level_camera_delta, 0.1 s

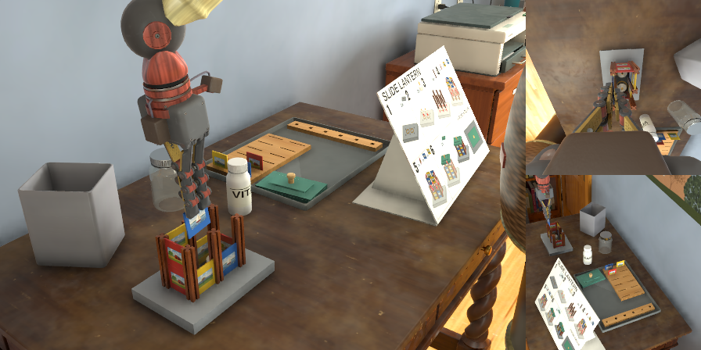R -121 427 759, 9 99 10, -78 1 63, 2. Base. Camera 629, -1 45 89, 100 3 0

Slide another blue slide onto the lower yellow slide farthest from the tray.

R499508501500500501498 B500500500
